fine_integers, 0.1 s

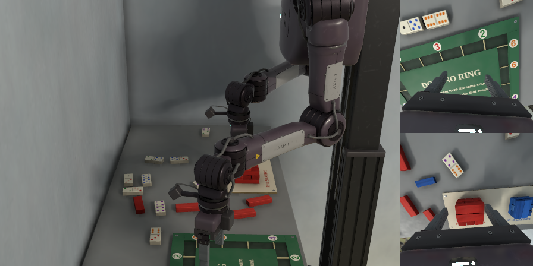R 245 -25 85, 0 0 -100, 1 -100 0, 90. L 322 439 76, 0 0 -100, -34 -94 0, 90. Base. Camera 330 1409 813, 2 -91 -41, -100 -2 0
24511,-2485,8502,31413,132,-44,8972,32220,43878,7571,30944,-5351,8,8972,0,0,0

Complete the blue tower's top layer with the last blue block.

26224,595,9158,31400,680,-59,7472,32223,43895,7562,30940,-5350,7,8972,-4,0,1
